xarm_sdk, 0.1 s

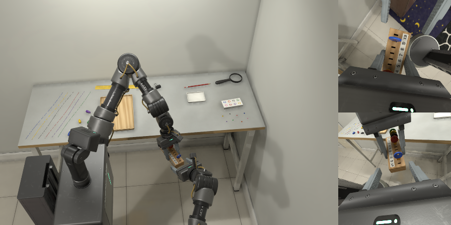R 455 195 137, -36 77 -53, 90 43 0, 76. L 426 269 115, 16 -31 -94, -89 -45 0, 49. Camera 328 -728 1519, 6 67 -74, 100 -9 -1
right.set_servo_cartesian([455.0, 195.1, 136.9, -179.7, -58.1, 115.1])
right.set_gripper_position(587)
left.set_servo_cartesian([425.6, 268.6, 114.7, 180.0, -20.3, -63.4])
left.set_gripper_position(382)

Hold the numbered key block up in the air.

right.set_servo_cartesian([446.6, 211.7, 123.6, -179.8, -58.0, 115.1])
left.set_servo_cartesian([424.9, 260.7, 115.9, 180.1, -20.3, -64.9])
left.set_gripper_position(307)
